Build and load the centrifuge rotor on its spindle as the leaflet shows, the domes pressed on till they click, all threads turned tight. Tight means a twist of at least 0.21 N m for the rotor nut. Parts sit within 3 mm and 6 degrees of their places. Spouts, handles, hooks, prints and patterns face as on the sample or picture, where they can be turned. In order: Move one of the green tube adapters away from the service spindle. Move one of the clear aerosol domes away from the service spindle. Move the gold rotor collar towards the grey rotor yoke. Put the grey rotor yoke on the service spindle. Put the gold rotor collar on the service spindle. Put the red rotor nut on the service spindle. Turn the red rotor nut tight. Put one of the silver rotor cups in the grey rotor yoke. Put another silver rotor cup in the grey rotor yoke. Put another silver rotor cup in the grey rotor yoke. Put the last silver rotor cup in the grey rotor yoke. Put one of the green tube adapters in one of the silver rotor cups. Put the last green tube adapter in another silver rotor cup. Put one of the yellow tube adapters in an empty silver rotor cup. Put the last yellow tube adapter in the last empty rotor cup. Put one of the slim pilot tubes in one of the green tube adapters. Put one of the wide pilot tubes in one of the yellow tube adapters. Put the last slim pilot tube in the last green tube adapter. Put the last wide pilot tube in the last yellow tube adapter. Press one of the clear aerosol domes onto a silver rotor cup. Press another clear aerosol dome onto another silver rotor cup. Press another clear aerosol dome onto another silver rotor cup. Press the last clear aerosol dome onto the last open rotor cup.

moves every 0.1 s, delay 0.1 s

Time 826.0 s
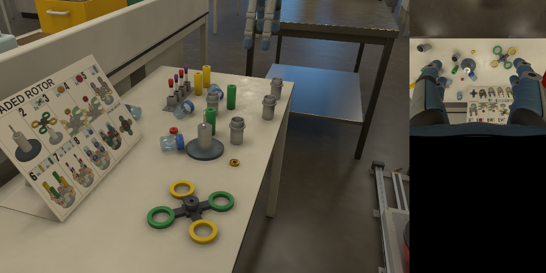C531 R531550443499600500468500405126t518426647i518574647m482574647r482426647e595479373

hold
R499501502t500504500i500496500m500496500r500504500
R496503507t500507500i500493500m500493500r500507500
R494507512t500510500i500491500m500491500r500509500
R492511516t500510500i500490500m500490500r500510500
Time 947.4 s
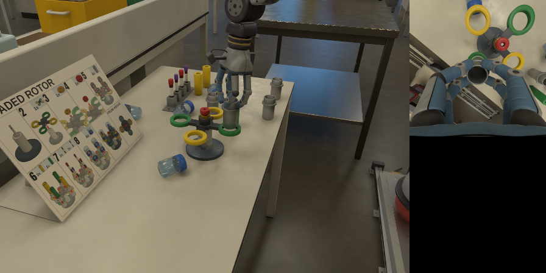C531 R516603468488599494457500590012t519486644i518514644m482520645r482479645e585489420

R500506500
R500506500
hold
R500501500
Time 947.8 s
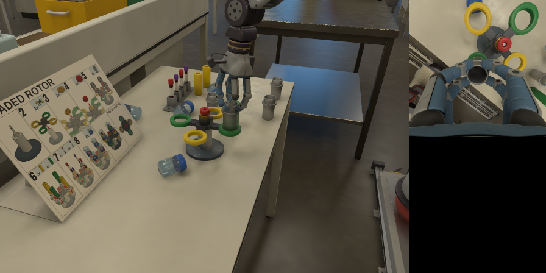C531 R516605468488599494457500590012t519486644i518514644m482520645r482479645e584489421

hold
hold
R500508500
R500517500499500500500
R500522500
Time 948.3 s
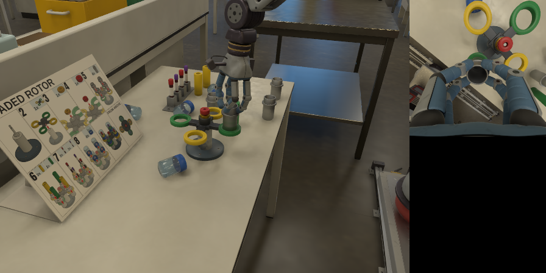C531 R516609468488599493457501590012t519486644i518514644m482520645r482479645e582491423

R501521500
R500519500
R500514501
R500508500
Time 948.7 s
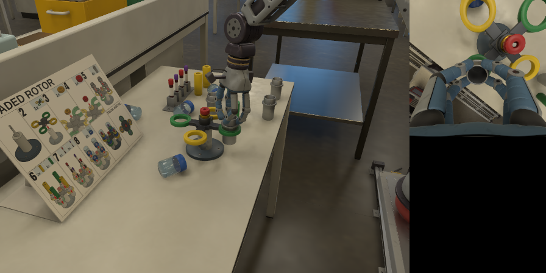C531 R516617468488599493457501590012t519486644i518514644m482520645r482479645e579494426

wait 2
R500500500
Rt499508497i501487495m501484494r501518494
R500501500t500503499i500495498m500494498r500506498
Rt500499500i500501500m500501500r500499500
hold
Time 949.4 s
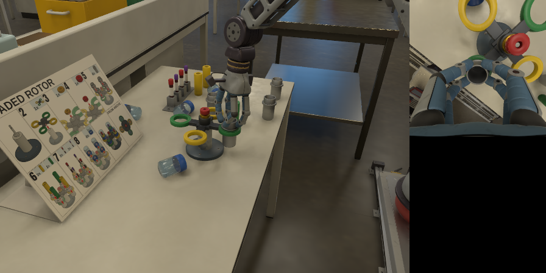C531 R516618468488599493457501590014t520485645i518514644m482521646r482478646e578494426

Rt500499500
Ri500501500m500501500r500500499
Rt500497500i500503500m500503500r500498500
Rt499490501i500511501m500507500r500493500
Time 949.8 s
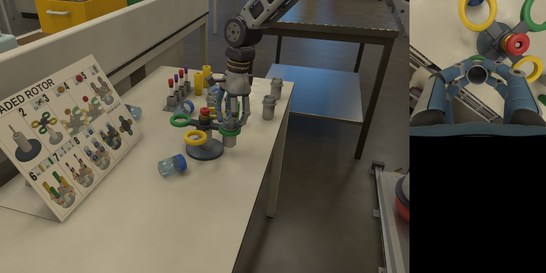C531 R516618468488599493457501590017t520483645i518516645m482523646r482476646e578494426

Rt499487501i500515501m500509500r500490500
Ri500511501m500506500r500493500
Rt500495501i500506501m500502501r500498501
R500495500r500501501
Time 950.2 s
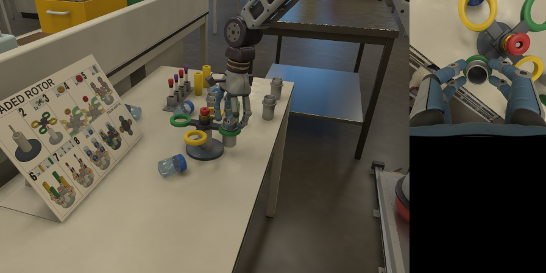C531 R516618468488599493457501590043t519471646i518529646m482531646r482467646e578494426

R500486500t500499501m500501501r500499501
R502482503t500501500i500499500m500498500r500503500
R506483509t500503499i500496499m500496499r500504499
R512488519500500499500t500509498i500488498m500487497r500513497
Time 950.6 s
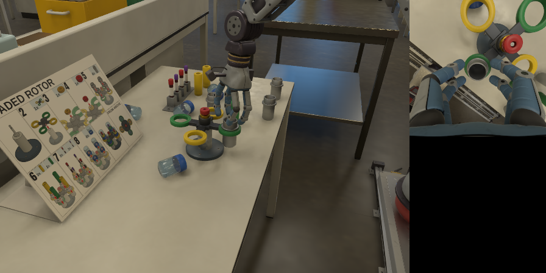C531 R517613469488599493457501590044t519470646i518530646m482530647r482469647e582492424

R520493530501500499500t499500500i500500501m500499500r500501500
R525499538501500498500t500498501i500503501m500503501r500498501
R527501541502500497500
R527503542502500497500
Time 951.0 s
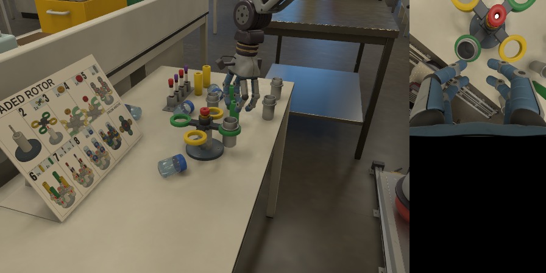C531 R526610482490599494457501590040t518472646i518528646m482527646r482472646e585493430

R528504542502500497500
R528507541502500497500
R527507541502499497500
R527508541502500497500
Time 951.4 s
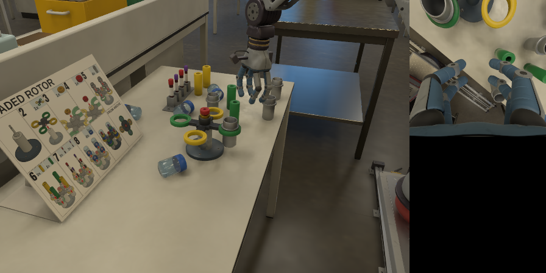C531 R539612500494600497456500590041t519471647i518529646m482528647r482471647e588497440

R527509541502500497500
R526510540502500497500
R525511539502500497500
R521511532
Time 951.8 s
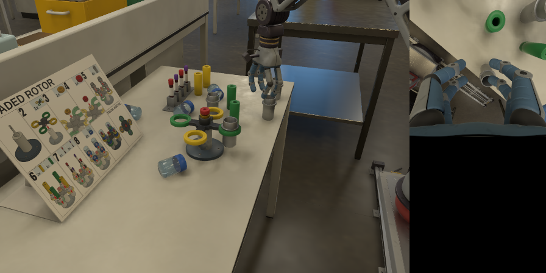C531 R551616518498600499456500590041t519471647i518529646m482528647r482471647e591503450

R515510522
R508507512
R503503504
hold
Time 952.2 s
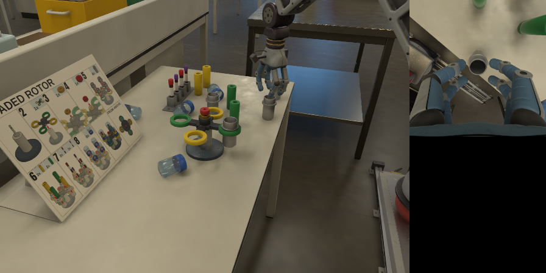C531 R557620526499600499456500590041t519471647i518529646m482528647r482471647e592506455

hold
hold
hold
hold
R500509500
